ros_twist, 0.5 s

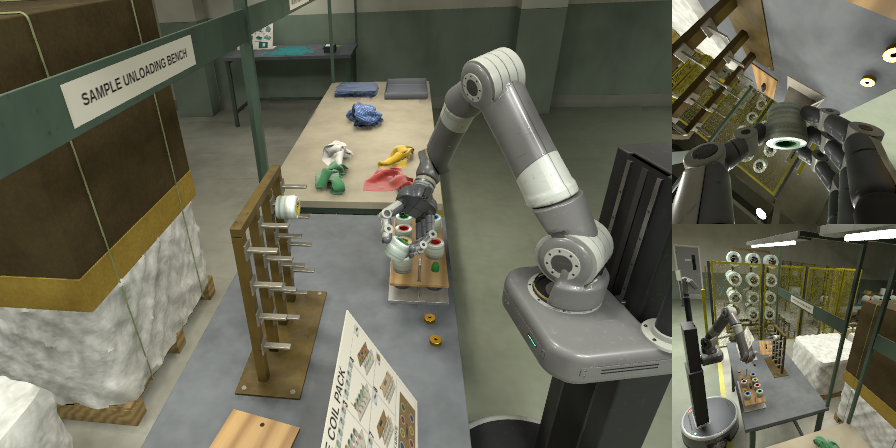R 367 -252 243, 50 72 -48, -83 24 -51, 50, tips 0 -34 175, 30 30 177, 0 39 179, -30 29 177. Base. Camera 591 766 902, -5 -87 -50, -99 9 -5

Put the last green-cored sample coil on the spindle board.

twist: {linear: {x: -0.196, y: -0.158, z: -0.076}, angular: {x: -0.10, y: 1.06, z: -0.59}}
gripper: {position: 0.035}
thumb: {thumb_x: 0.000, thumb_y: 0.000, thumb_z: 0.000}
index: {index_x: 0.000, index_y: 0.000, index_z: 0.000}
middle: {middle_x: 0.000, middle_y: 0.000, middle_z: 0.000}
ring: {ring_x: 0.000, ring_y: 0.000, ring_z: 0.000}
cmd_vel: {linear: {x: 0.000, y: 0.000}, angular: {z: 0.000}}
